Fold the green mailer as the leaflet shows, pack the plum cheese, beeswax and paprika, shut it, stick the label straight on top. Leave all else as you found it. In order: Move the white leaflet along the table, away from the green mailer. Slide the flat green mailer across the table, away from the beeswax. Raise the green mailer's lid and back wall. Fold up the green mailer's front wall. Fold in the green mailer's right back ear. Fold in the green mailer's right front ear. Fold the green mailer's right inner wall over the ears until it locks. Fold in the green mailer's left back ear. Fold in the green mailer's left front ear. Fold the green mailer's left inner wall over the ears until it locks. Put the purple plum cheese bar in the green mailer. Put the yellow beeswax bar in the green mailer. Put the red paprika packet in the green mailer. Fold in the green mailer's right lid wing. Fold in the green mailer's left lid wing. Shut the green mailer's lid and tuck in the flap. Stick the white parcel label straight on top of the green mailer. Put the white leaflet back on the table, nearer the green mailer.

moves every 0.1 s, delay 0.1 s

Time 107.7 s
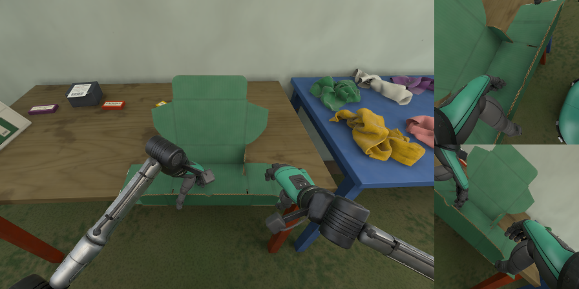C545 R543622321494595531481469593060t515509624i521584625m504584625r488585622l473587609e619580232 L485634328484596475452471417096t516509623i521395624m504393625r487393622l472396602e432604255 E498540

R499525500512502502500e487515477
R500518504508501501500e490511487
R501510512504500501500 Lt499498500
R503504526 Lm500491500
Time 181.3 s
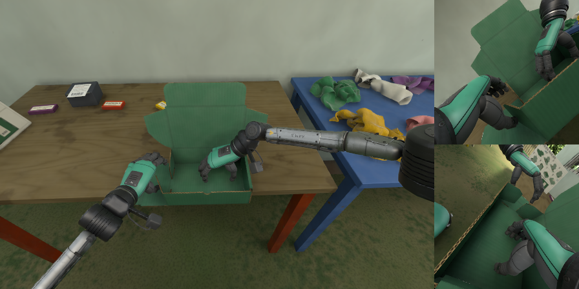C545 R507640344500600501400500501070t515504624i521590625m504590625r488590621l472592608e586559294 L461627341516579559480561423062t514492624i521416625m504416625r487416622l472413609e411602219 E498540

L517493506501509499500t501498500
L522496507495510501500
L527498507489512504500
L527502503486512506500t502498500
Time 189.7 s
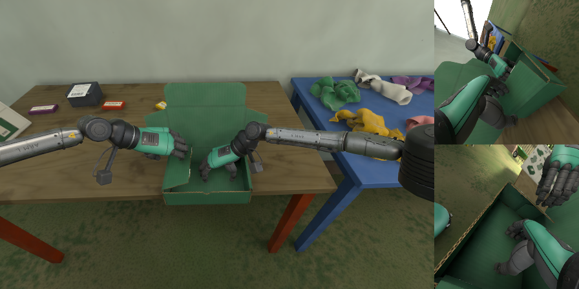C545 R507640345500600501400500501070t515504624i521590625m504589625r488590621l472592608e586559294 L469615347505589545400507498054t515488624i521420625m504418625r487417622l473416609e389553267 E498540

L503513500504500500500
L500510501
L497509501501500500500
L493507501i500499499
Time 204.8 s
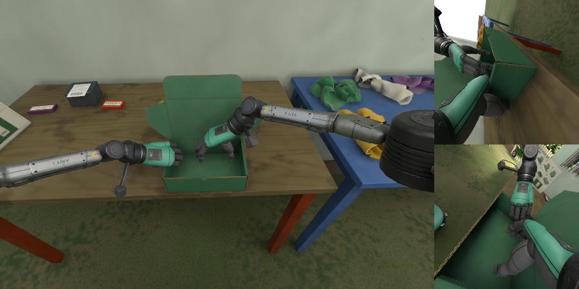C545 R504628357500600501400500501080t515499625i521594625m504594625r488595621l473594607e578555298 L463636362502581559400504498004t511456623i521437624m505437625r488436621l473436609e397560273 E498540

R495484523 L494503522
R494484523 L495502522500499500500
R495486521 L495502520
R496487518500499499500 L495503518
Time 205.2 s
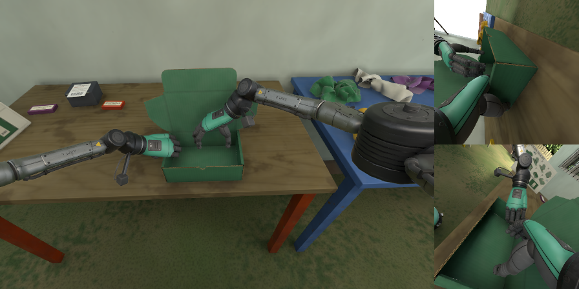C545 R502621367500600501400500500080t515499625i521594625m504594625r488595621l473594607e567553300 L461636371501581559400504497004t511456623i521437624m505437625r488436621l473436609e402563277 E498540

R497489516 L496503516t507470485
R496491513 L497503513
R498495508 L498503508
hold
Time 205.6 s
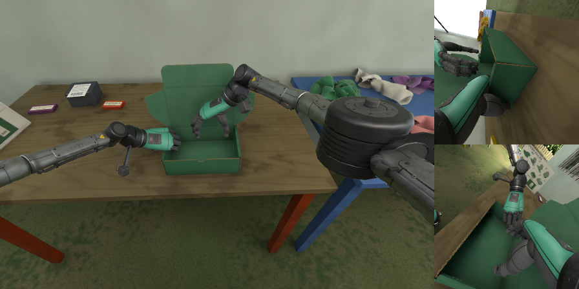C545 R500616373500600501400500499080t515499625i521594625m504594625r488595621l473594607e552552301 L459636378501581559400504496004t511456623i521437624m505437625r488436621l473436609e407565280 E498540

R501501501 L499503500
hold
hold
hold
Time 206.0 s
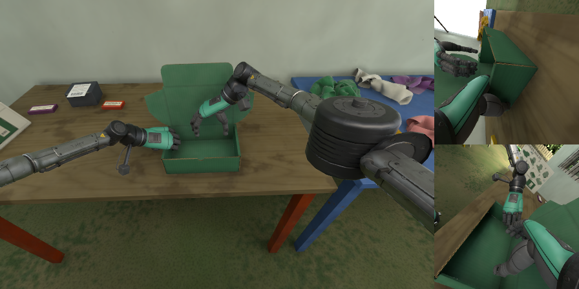C545 R500616374500600501400500499080t515499625i521594625m504594625r488595621l473594607e550552300 L459636379501581559400504496004t511456624i521437624m505437625r488436621l473436609e407566280 E498540

R499500500
R499500499
hold
hold
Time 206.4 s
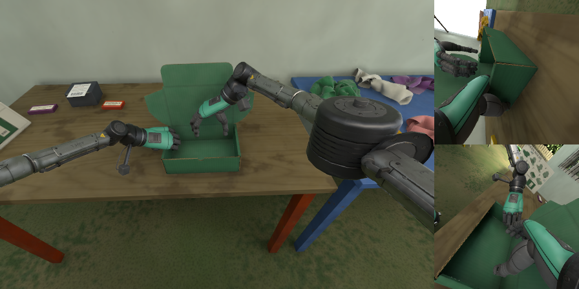C545 R500616374501600501400501499080t515499625i521594625m504594625r488595621l473594607e551552300 L459636379501581559400504496004t511456623i521437624m505437625r488436621l473436609e407566280 E498540

hold
L500503500t505477490i500508497m500508497r500503499l501501500
L501502501t502492497i500503499m500503499r500501500l500501500
R500500500 Lt500501500i500499500m500499500r500499500l500499500
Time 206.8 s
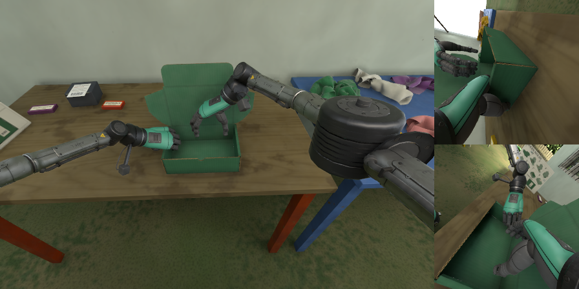C545 R500616374501600501400501499080t515499625i521594625m504594625r488595621l473594607e551552301 L459636379501581559400504496004t511456624i521437624m505437625r488436621l473436609e407566280 E498540

R501500500500500501500 Lt500501500i500498500r500498500
R504499498 L500502501t500501500i500498500m500498500r500498500l500497500
R507499495501500501500 L500501500t501501499i500497500m500497500r500497500l500497500
R511497492501500502500 L500499500t501507500i500494501m500494500r500494500l500494500
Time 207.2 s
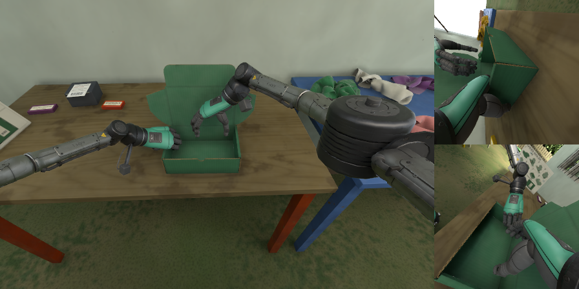C545 R501615373500600501400500499080t515499625i521594625m504594625r488595621l473594607e554552301 L460636379501581559400504496009t510459624i521435624m505435625r488434621l473434609e408566280 E498540

R515496489501500503500 L500497499499501500500t503520499i500487501m500489500r500489500l499490500
R519495487502500503500 L502489497497501499500t504524500i500482501m500485500r500488500l500488500
R522495484503500503500 L503480494495500499500t503523500i500480500m500484500r500486501l499483500
R525494480503500504500 L505472492492501498500t502519500i500481500m500483500r500484500l500483498
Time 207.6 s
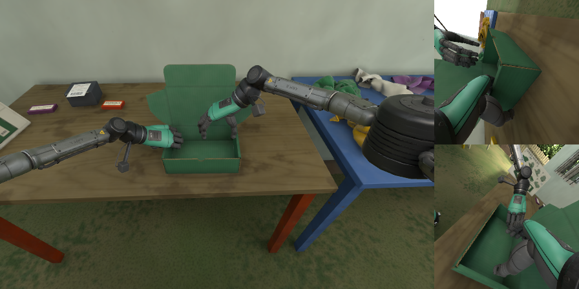C545 R508614368496600504400496499080t515499625i521594625m504594625r488595621l473594607e572551299 L460633378502583556400505497044t514479624i521419625m505421625r488422622l473422609e407564280 E498540

R527494477503500505500 L505470491489501498500t501513500r500486500l500488498
R530493476503500506500 L506469493486501499500i500495500m499495500r500493499l500496499
R533493475503500506500 L506470496483501501500i500501500m499501500r500500499l500500501
R535493473503500506500 L506471498481500504500i500503500m500503500r500503500
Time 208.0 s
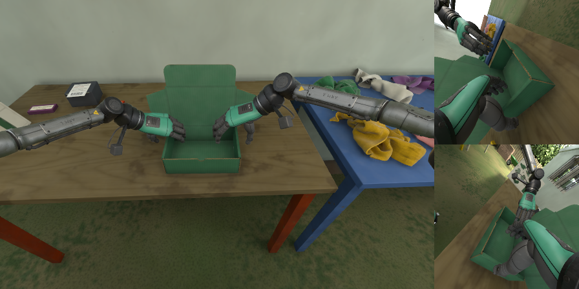C545 R519611359489599510401489499080t515499625i521594625m504594625r488595621l473594607e593550292 L462621374504591541400506497073t515495624i521404625m504408625r487407622l473407608e405556282 E498540

R537493471503500506500 L506474497482500505500i500504500m500502500
R540492469504499506500 L504478493487500503500i500504500
R542491468504499506500 L499483487493500500500i500504500
R542491467504500507500 L491486481497500498500
